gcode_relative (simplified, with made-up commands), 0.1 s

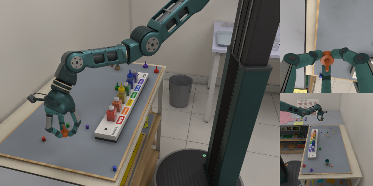R 602 348 140, 4 4 -100, -61 -79 -5, 22, tips 0 -17 152, 17 10 152, -18 11 152. Base. Camera 350 1000 706, 0 -84 -54, -100 1 -1

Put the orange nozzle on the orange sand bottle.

G91 G1 X0.1 Y0.0 Z9.1 A0.0 B0.0 C0.0 S7.1
